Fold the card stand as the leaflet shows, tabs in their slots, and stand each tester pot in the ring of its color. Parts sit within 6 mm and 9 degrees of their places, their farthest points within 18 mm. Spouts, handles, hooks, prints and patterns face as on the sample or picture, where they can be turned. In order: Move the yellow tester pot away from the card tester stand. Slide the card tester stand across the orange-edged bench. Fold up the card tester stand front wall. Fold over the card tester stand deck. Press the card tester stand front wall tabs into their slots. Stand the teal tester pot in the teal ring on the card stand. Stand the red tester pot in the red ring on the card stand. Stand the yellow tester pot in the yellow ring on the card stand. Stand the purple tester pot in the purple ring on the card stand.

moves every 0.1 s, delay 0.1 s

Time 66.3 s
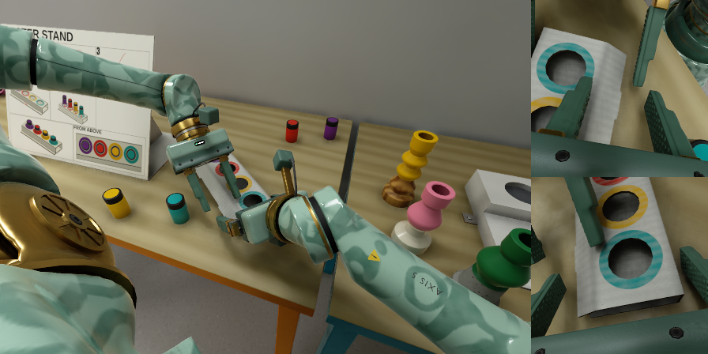C541 R492594333454561564584508553110e568568247 L480589330539569440416500446051e404519326 E549541

R501500500 L500499500
R501500500500500500496 L500498500
R502500501 L500497499
R502500501500500500495 L500497499
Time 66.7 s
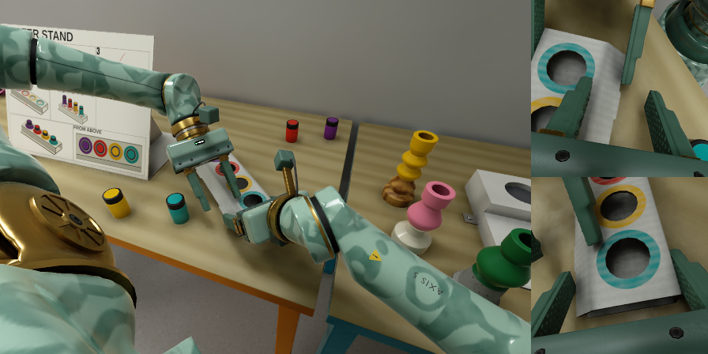C541 R492594333454561564584508553088e568568246 L480588330539569440416500446051e404518326 E549541

L500497500
R501500500500500500494 L500498500
R502500501 L500498500
R501500500500500500492 L500499499
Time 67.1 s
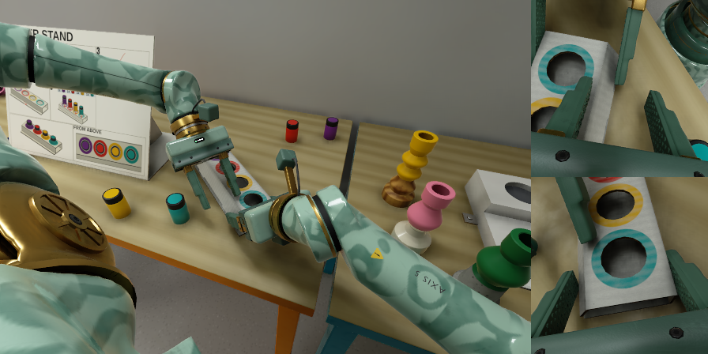C541 R493594334454561564584508553082e568568246 L480587331539569440416500446051e404518325 E549541

R502500501 L500498499
R501500500500500500493
R502500501 L500499500
R501500501500500500493
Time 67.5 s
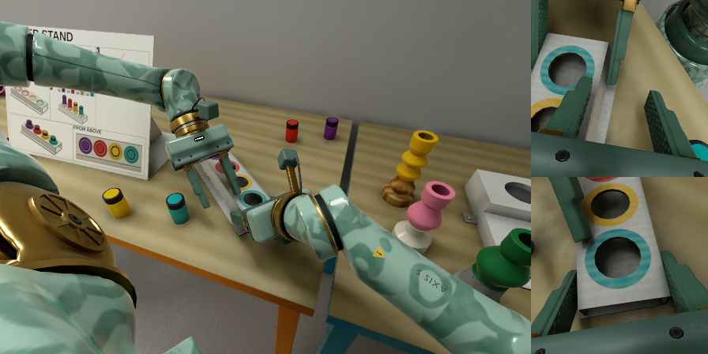C541 R494594334454561564584507553072e568568246 L480586331539569440416501446051e404518325 E549541

R502500501
hold
hold
L500500499
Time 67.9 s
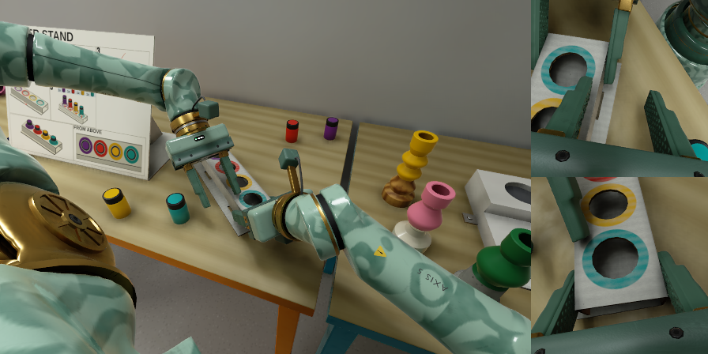C541 R494594334454561564584508553069e568568246 L480586331539569440416501446051e404518325 E549541

R501500500500500500492
hold
R500500500500500500504
hold
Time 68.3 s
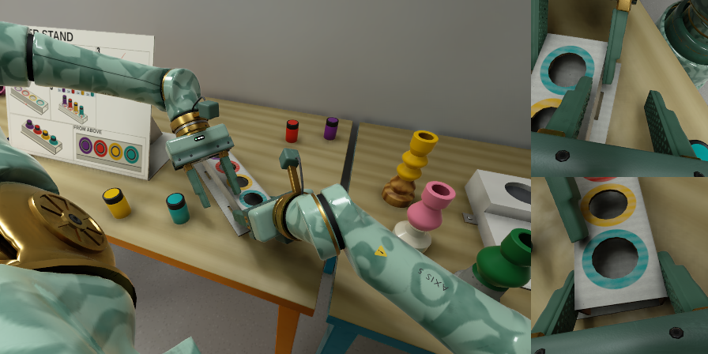C541 R495594335454561564584508553068e568568246 L480586331539569440416501446051e404518325 E549541

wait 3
R500500500501500499500 L499502499
R500500500501500498500 L499504499
R500500500501500498500 L499505499
R499500499501500498500 L499506499
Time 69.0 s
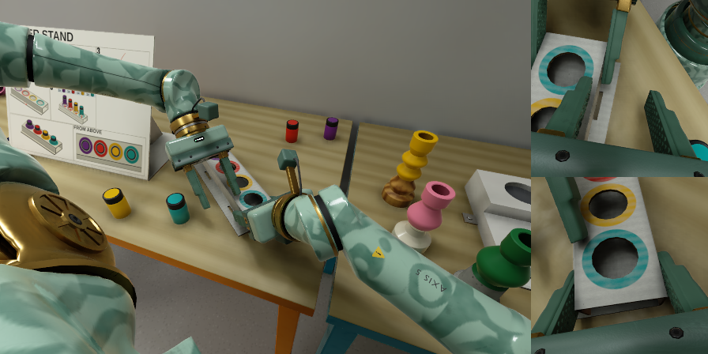C541 R495595335456561565585504553068e568568247 L480587331540569440416501446051e404518325 E549541

R499500499501500499500 L499507499
R499500499500500500500 L499509499
R499500499500500501500 L499510499
L499511499
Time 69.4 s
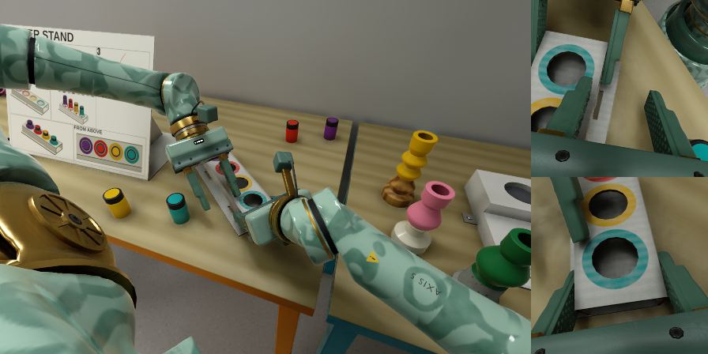C541 R495595335459561568585498553068e568567247 L480588331541569440416502446051e404518326 E549541

R499499499498500503500
hold
L499506499
L499503499
hold
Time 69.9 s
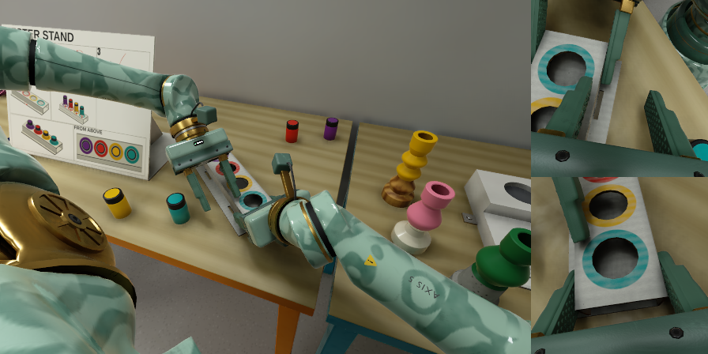C541 R495595335459561568585497553068e568567247 L480588331541568440416503446051e404519326 E549541

hold
R499499499
hold
hold
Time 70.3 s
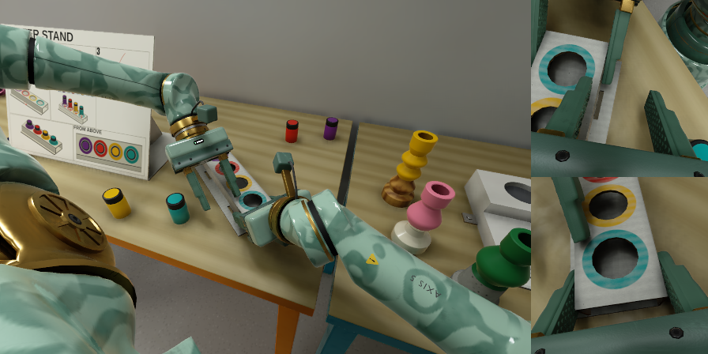C541 R495595335458561567585499553068e568567247 L480588331540569440416502446051e404518325 E549541

hold
R499498499
hold
R499498499
hold
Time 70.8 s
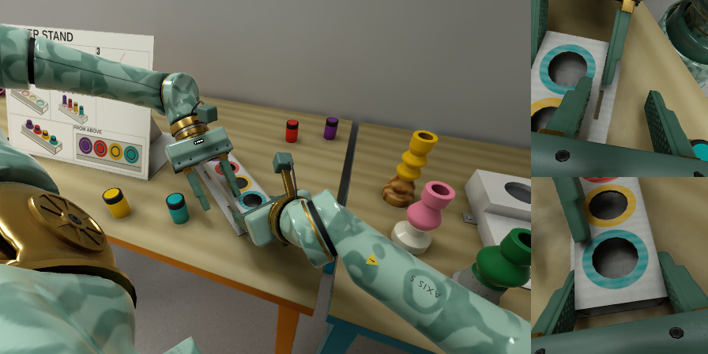C541 R494595335458561567585499553068e568567247 L480588331540569440416502446051e404518325 E549541

hold
R499498499498500501492 L498505499
R498499498 L498505498
L497506498
R498499498
R498499498 L498507498
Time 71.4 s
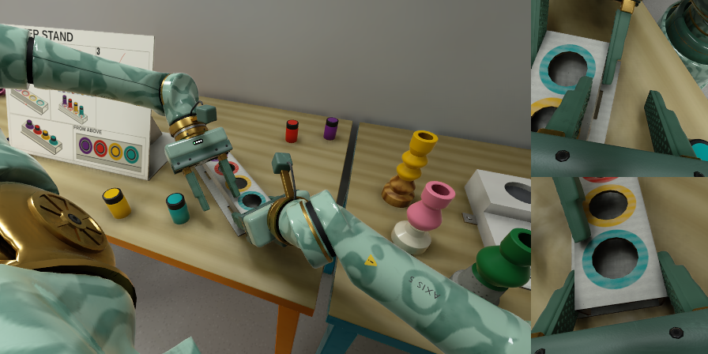C541 R494595335459561568585499553068e568567247 L479588330541569440416502446052e404518325 E549541

R498499498 L497507498
R497499498 L497508498
R498499498498500502500 L498509498
L498510498
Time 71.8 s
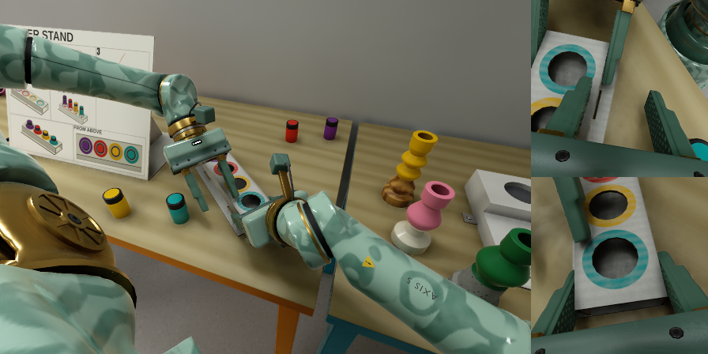C541 R494595334459561568585498553068e568567247 L479588330541569440416502446051e404518325 E549541

R498499498498500502500 L498511499
hold
L498510499
L499506499
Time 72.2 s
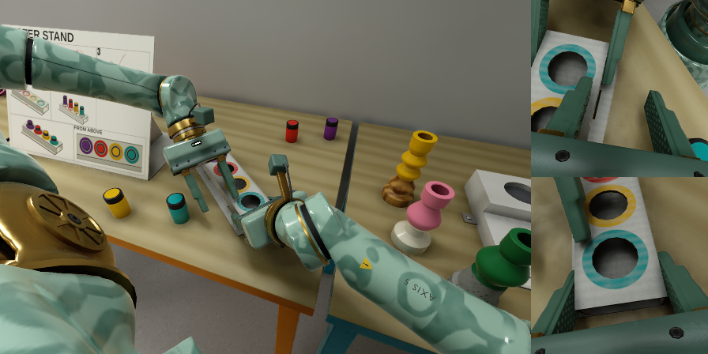C541 R494595335460561569585496553068e568567247 L479588330541568440416503446051e404518325 E549541

R498498498 L499503499
R499498498497500503500 L499502499
R499498499
hold
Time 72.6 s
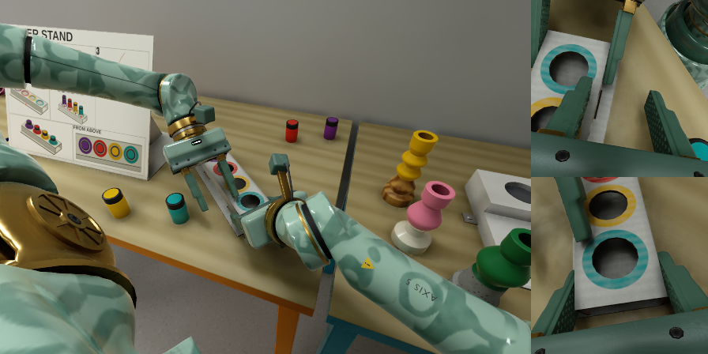C541 R494595334459561568585498553068e568567247 L479588330540569440416502446051e404517325 E549541

R499499499498499501500
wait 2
R499499499498499501505 L499505499
L498507498
L498508498
R498499498499499501500 L498509498
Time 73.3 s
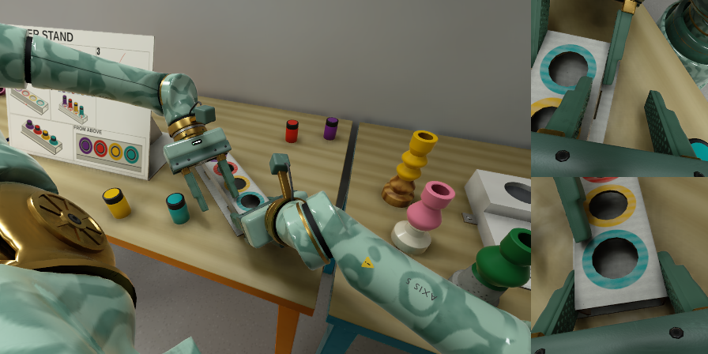C541 R494595334459561568585498553068e568567247 L479588330541569440416502446052e404517325 E549541

R498499498498499501500 L498510498
R499499498498499501500 L498511498
L498512499
L498512499
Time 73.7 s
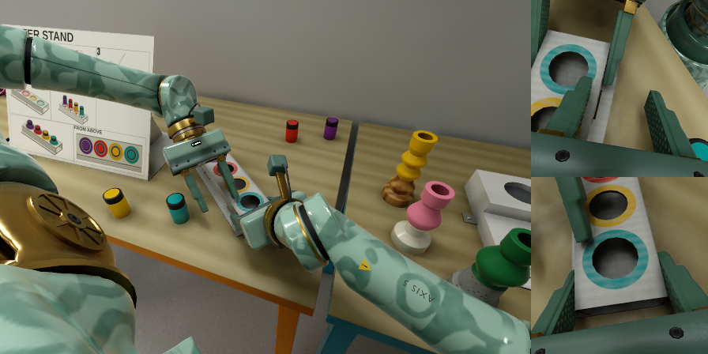C541 R494595334460561569585496553068e567567247 L479588330541568440416503446052e404518325 E549541

hold
hold
R499498499498499502500 L498507499
R499498499497499503500 L499503499
L499502499
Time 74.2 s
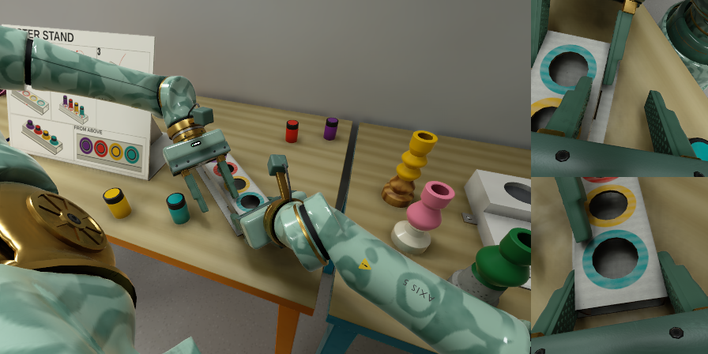C541 R494595334460561569585496553068e567567247 L479588330542568440416503446052e404518325 E549541

hold
hold
hold
R499499499498499501492 L499505498
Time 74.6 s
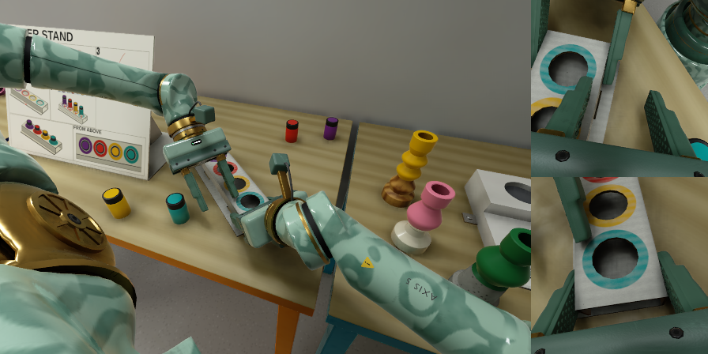C541 R493595334459561568585498553068e568567247 L479588330540569440416502446051e404517325 E549541

R499500499498499502500 L499506498
hold
R498500498 L498506499
hold
hold
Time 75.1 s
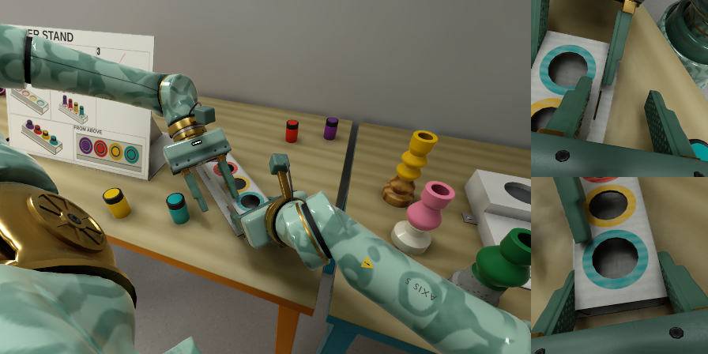C541 R494595334459561568585498553068e568567247 L479588330541569440416502446051e404517325 E549541

L498506498
R497500498
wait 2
R498500498497499503506
R499499499 L498504499
R500499499498499502510 L499503499
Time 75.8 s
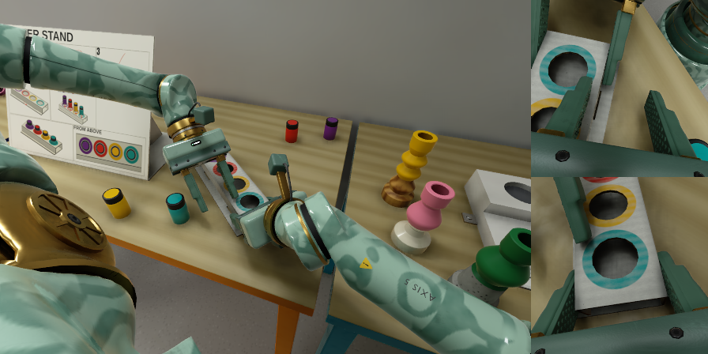C541 R493595334459561568585498553068e568567247 L479588330541569440416502446051e404517325 E549541

hold
L500500499
R501500499499500500490
hold
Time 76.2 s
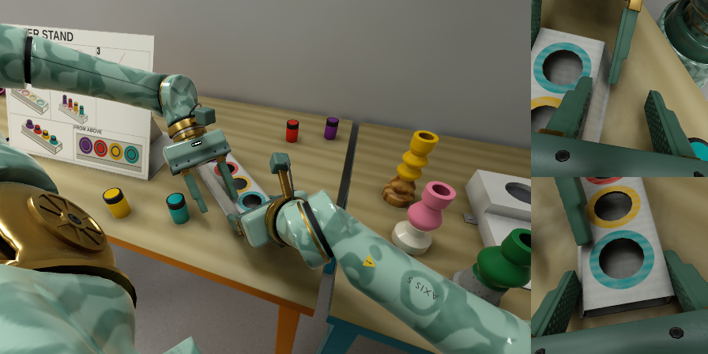C541 R493595334458561567585500553079e568567247 L478588330540569440416501446051e404517325 E549541

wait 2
L500502499
R499499499 L500503499
L499505499
L499507500
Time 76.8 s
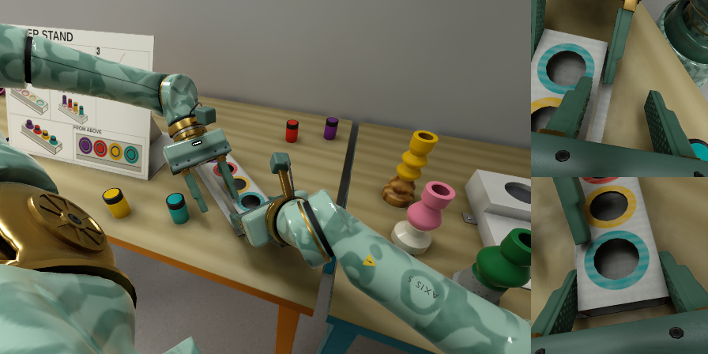C541 R494595334459561567585499553071e568567247 L479588330540569440416501446051e404517325 E549541

L499509500
L499511499
L499514498
L498515498
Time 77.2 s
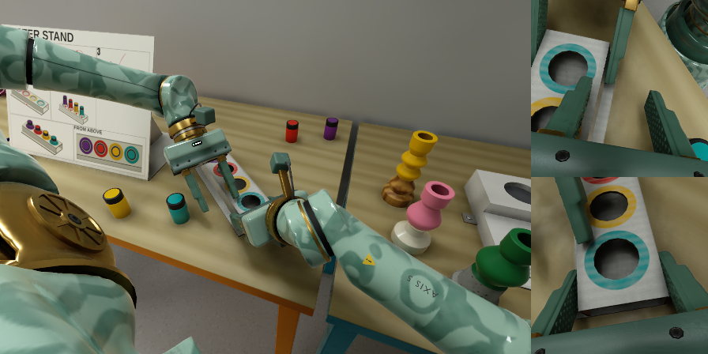C541 R494595334459561567585499553071e568567247 L479589330541568440416503446051e404518325 E549541

L498515498
L498514498
L498508498
L498503498
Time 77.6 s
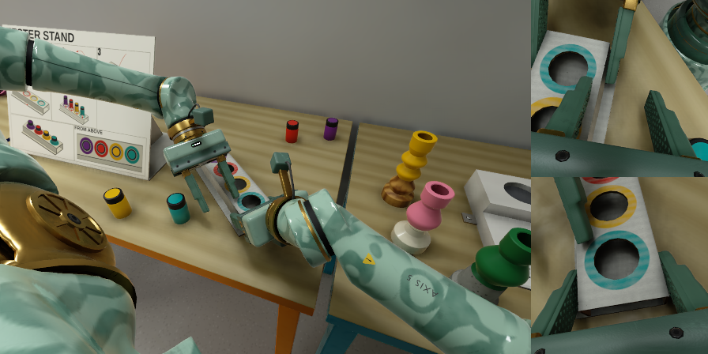C541 R494595334458561567585500553071e568567247 L479589331542568440416504446051e404518325 E549541

L498502498
L498502498
hold
hold
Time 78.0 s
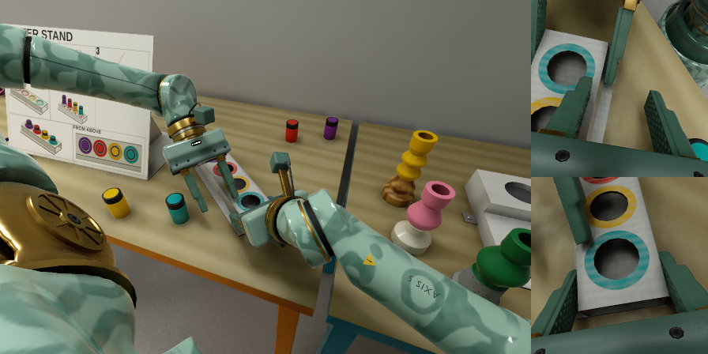C541 R494595334458561567585500553071e568567247 L479588330540569440416502446051e404517325 E549541

R499499499500500500495
hold
hold
hold
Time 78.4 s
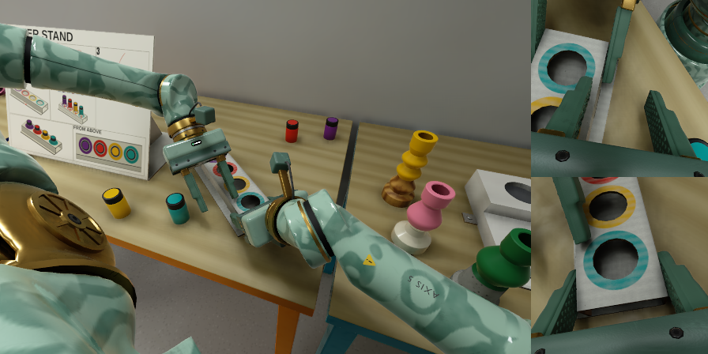C541 R494595334459561567585499553069e568567247 L478588330540569440416501446051e404517325 E549541

hold
L500503499
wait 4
L499505499
R499499500500499500500 L499507499
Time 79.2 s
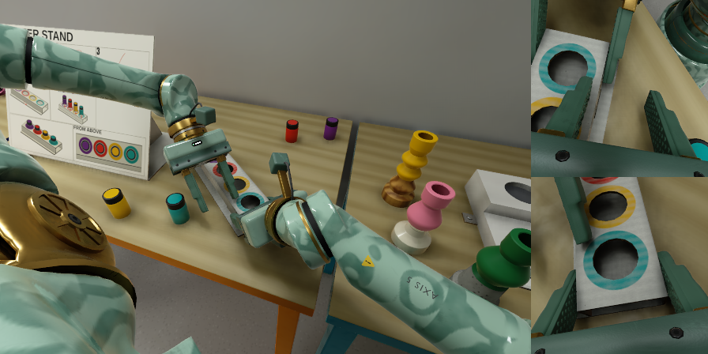C541 R494595334459561567585498553069e568567247 L479588330540569440416501446051e404518325 E549541

L499509499
R499500500500499500500 L499511499
R499499500500499500500 L499512499
L498513500
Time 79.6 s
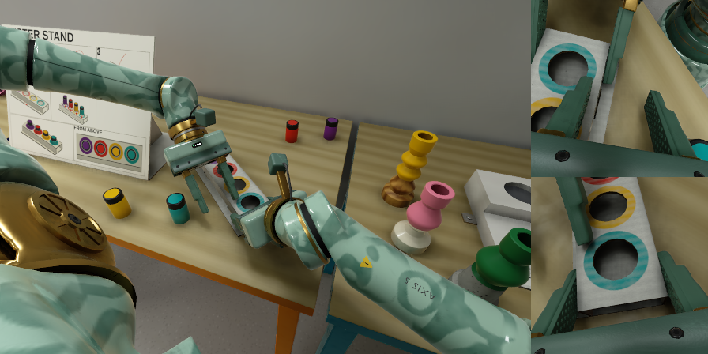C541 R494595334460561568585497553069e568567247 L479589330541569440416502446051e404518325 E549541

R499499499500499500500 L498514500
L498513499
L498507498
R499499500499499501500 L498501498
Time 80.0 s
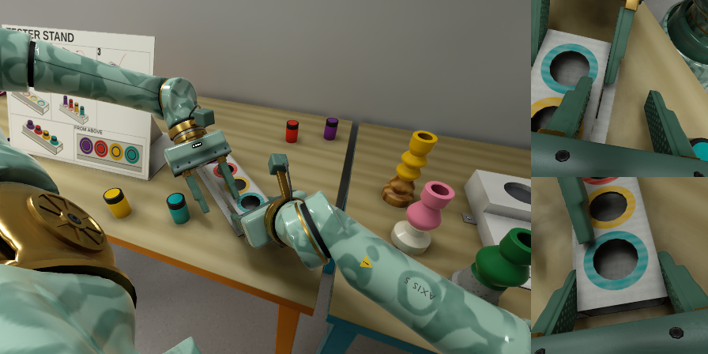C541 R494595334460561568585497553069e568567248 L479589331542568440416504446051e404519326 E549541

L498500498
hold
hold
hold
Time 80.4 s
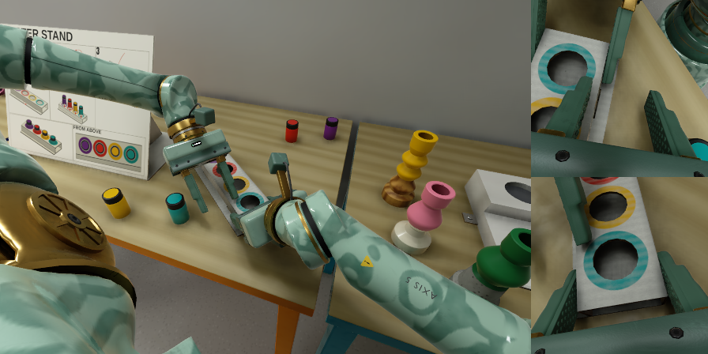C541 R494595334460561568585497553069e568567247 L478589330540569440416501446051e404517325 E549541

R500499499499500501511 L500493499
R500497499499500501516 L499483499
R500490499 L498472499500498501500
R500482499500499500506 L495467499500496501504
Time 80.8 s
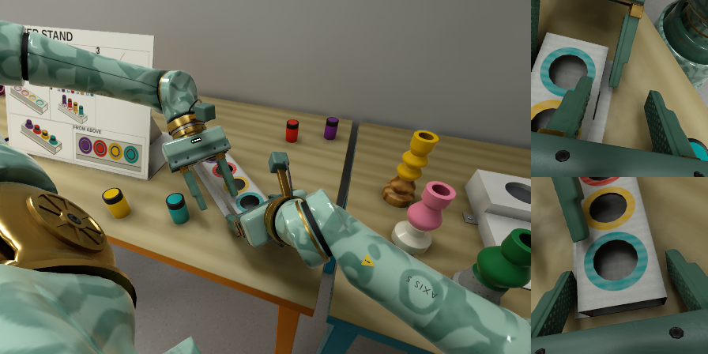C541 R493594334459562567585498553085e568566247 L478585330539569440416501446051e404516324 E549541

R500474498 L489474500500491500500
R501471496500500500507 L483486501500485499505
R505474485 L480495501500482499500e489479469
R510479471500500500510 L480499501499483500504e491482471
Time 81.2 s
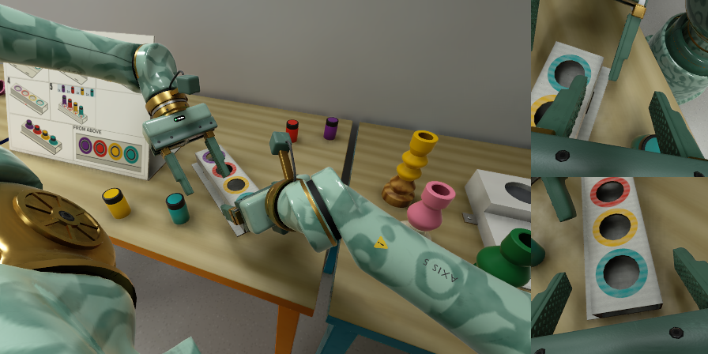C541 R494585333459562567584498554098e569561248 L474575330547570446424500435060e400507314 E549541

R515486459 L481500501499483500500
R516491454 L481500502500483500500
R515493454 L479501502500483500500
R514494457 L479501502500483501500
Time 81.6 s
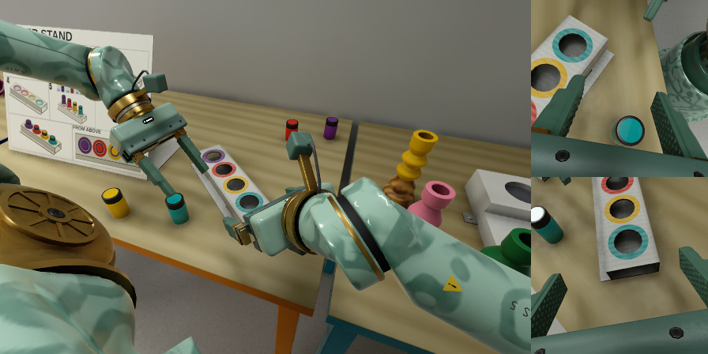C541 R500577316459561567585498553108e584558240 L465575331561569461446500416064e395500299 E549541

R512496467 L481501502500484501500
R508497478 L483500501500486500503
R503499489 L487501501500489500500
L491500501500493500500
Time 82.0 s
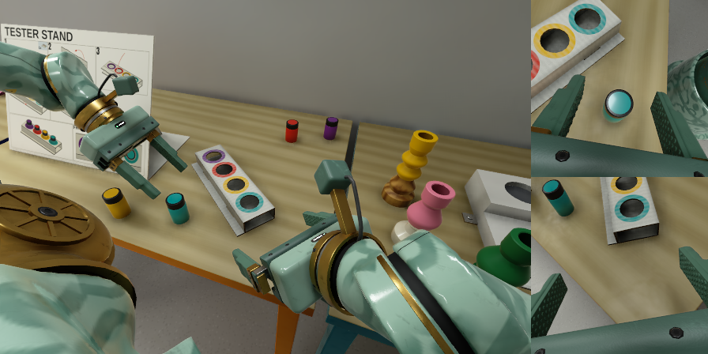C541 R504575304459561567585498553108e589557235 L458575331567569474464500407064e393498291 E549541

hold
R500500500 L499500500500499500503
L500500500500500500503
hold
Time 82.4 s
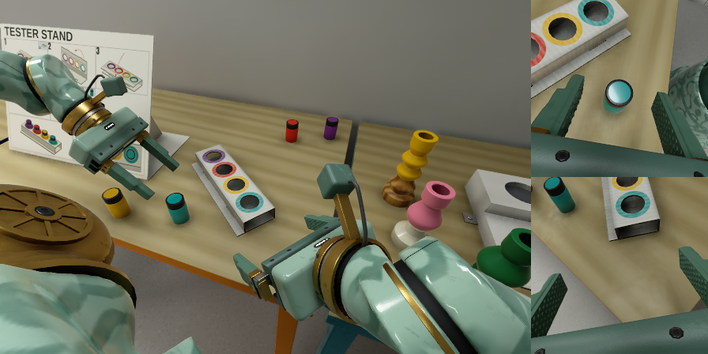C541 R504575303459561567584498554108e590557235 L455576332569569479471500404067e393497288 E549541

hold
hold
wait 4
L503506497
R500500500 L507514495500500500494
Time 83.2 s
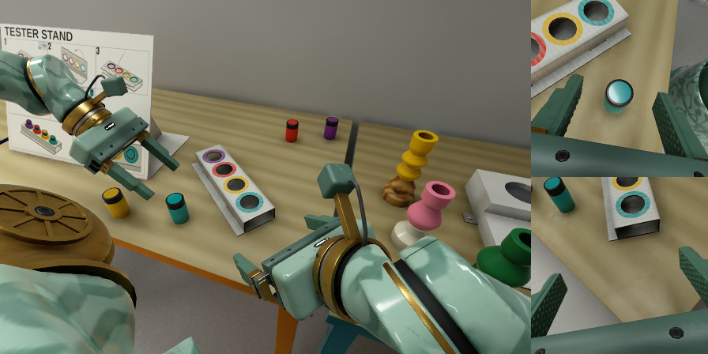C541 R504575303459562567584498554108e590557235 L455576332569569478470500405067e393497288 E549541

L510520495
L510523495500500501487
R500500499 L507520496
L502515498
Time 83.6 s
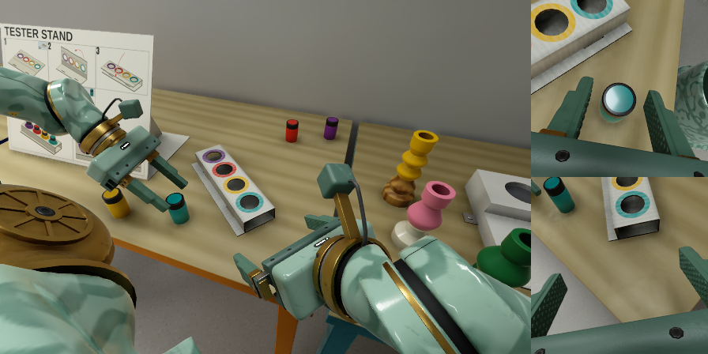C541 R504575303459562567584498554108e590557235 L460585330569569478470499405050e392500292 E549541

L500508499
hold
hold
L499499499500500500476
hold
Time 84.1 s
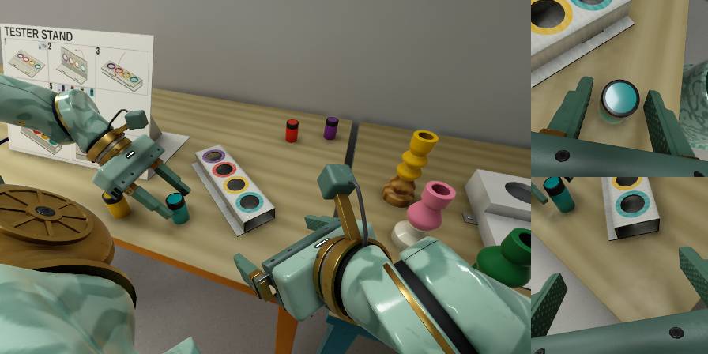C541 R504575303459562567584498554108e590557235 L460588329568570478470499405050e392502295 E549541

hold
hold
L500498500
L500492500
L500483499500500500504
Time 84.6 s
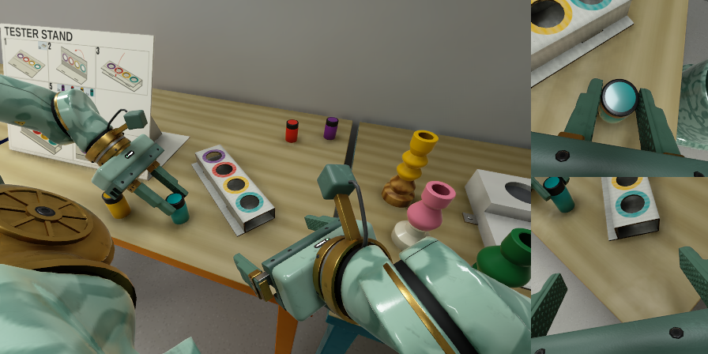C541 R504575303459562567584498554108e590557235 L460587329568570478470499405033e392502294 E549541

L500473499e504485486
L501465499e505483483
L504463500e505485483
L509465502500500499500e501495487
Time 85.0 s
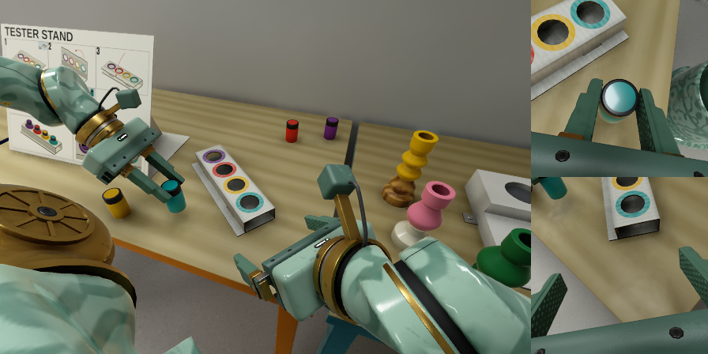C541 R504576303459562567584498554108e590557235 L460575329568570478470500405033e394495287 E549541

L523480507500499499500e498505504
L535496511500498499500
L540505512500497499500
L537506511
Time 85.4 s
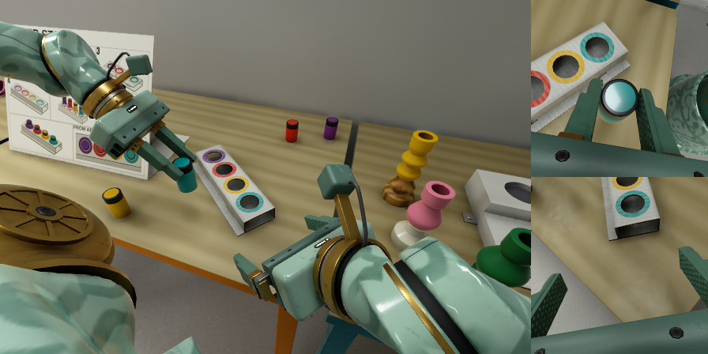C541 R504575303459562567584498554108e590557235 L471569333569570479472499404033e395497294 E549541

L527505508501498499500
L518504505
L509502502500499500500
hold
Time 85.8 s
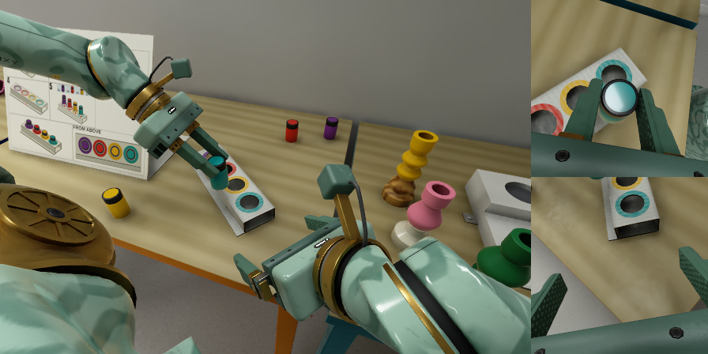C541 R504575303459562567584498554108e590557235 L481571336569569481474500403033e397498301 E549541

hold
hold
hold
L509500497
L518500494
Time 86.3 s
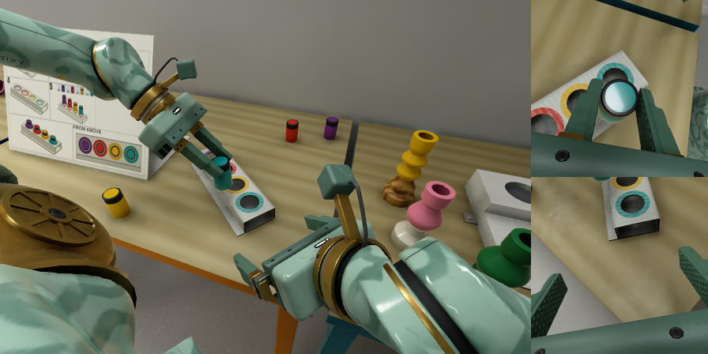C541 R504575303459562567584498554108e590557235 L482571336569570481474500403033e398498302 E549541

L525502492
L527504492
L519512494
L509518498
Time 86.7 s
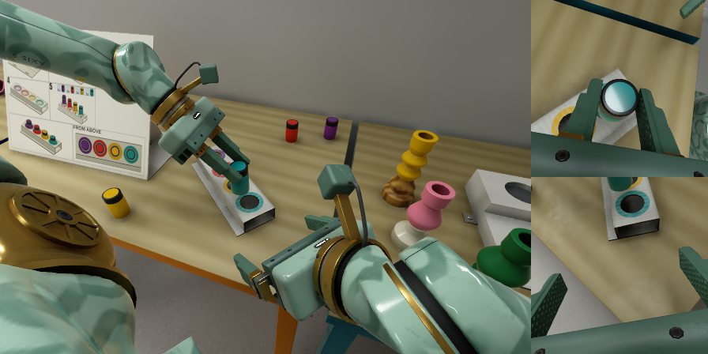C541 R504575303459562567584498554108e590557235 L492573333569570481474500403033e402499309 E549541

L502518499
L500515500
L500515500
L499516500
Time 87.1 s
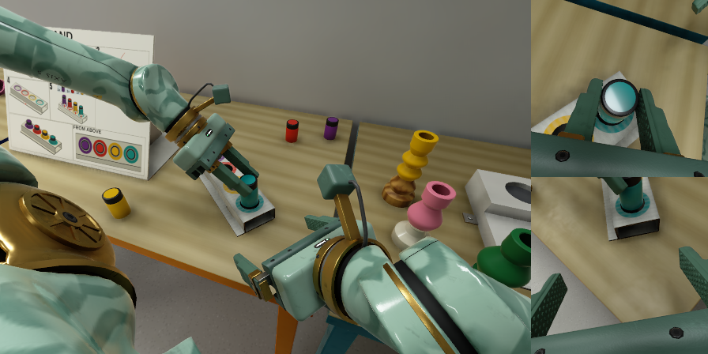C541 R504575303459562567584498554108e590557235 L494580333569569481474500403033e402502314 E549541

L499516499
L499514500500500500514
L500509500
hold
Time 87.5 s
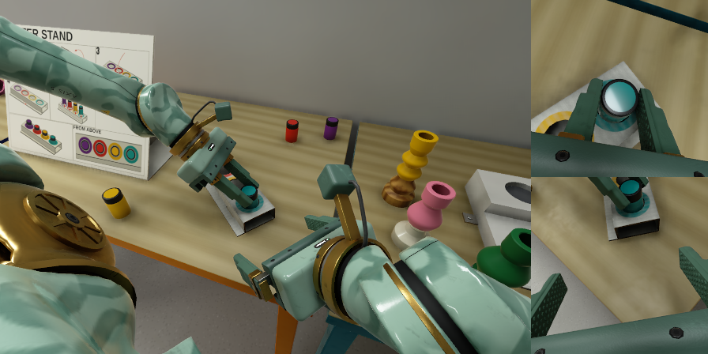C541 R504575303459562567584498554108e590557235 L494586333569569481474500403038e403505316 E549541

hold
L500497499
L500490499
L500480500
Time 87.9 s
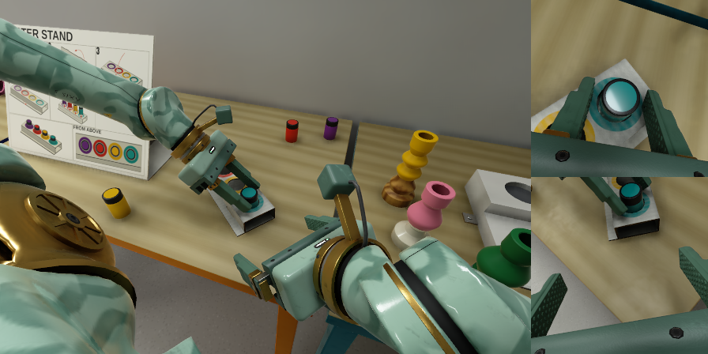C541 R504575303459562567584498554108e590557235 L494586333569569481474499403047e403505316 E549541

L501469502501499500500
L503464507501497499505e501481484
L508474523500491499500e506487496
L514488539500485499505
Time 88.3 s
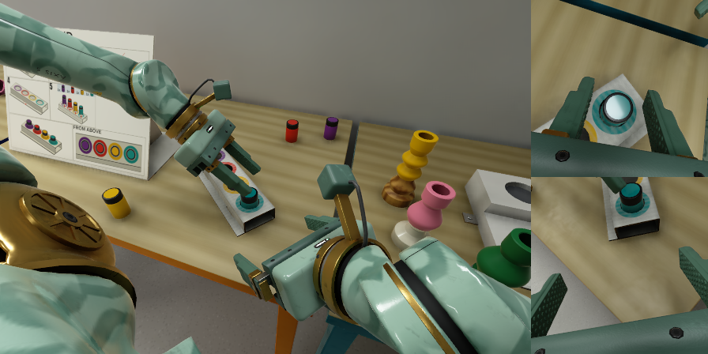C541 R504575303459561567584498554108e590557235 L494575335570570483476500403052e403499311 E549541

L518497548500482499500
L518501550500482498504
L517502550500482498500
L516502550501481498505
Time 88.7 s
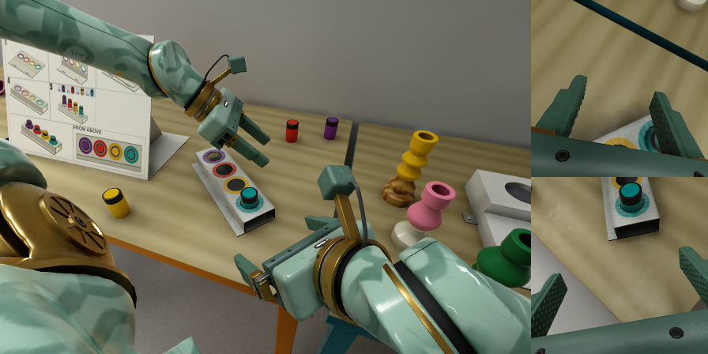C541 R504576303459562567584498553108e590557235 L502573356573569502503500400061e411499320 E549541

L517502549501481498500
L517502549501481499500
L516502550501481499500
L516502549501481498500
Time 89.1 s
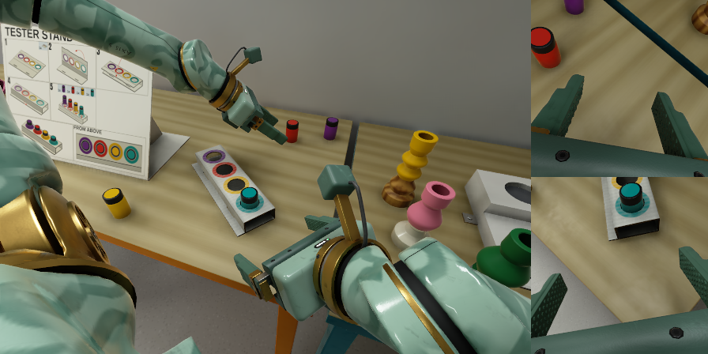C541 R504576303459562567584498553108e590557235 L508574374571568519526500403066e420498326 E549541

L515502546501482498500
L513502542501483499500
L510501531500487499500
L507501521501492499500
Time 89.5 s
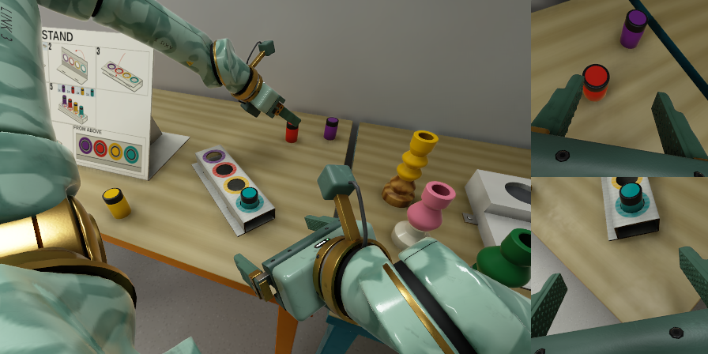C541 R504576303459562567584498553108e590557235 L514575394565567537550500413066e434498333 E549541

L502500511501496499500
hold
L500499500500499500500
hold
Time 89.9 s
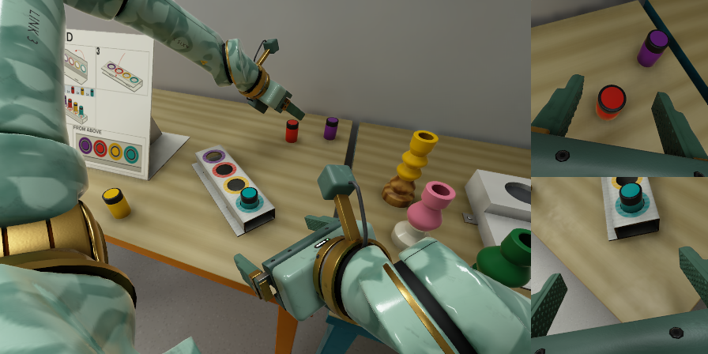C541 R504576303459562567584498554108e590557235 L515576400562566542556500417066e439498335 E549541

hold
L501507501
L503514503500500500495
L506520505
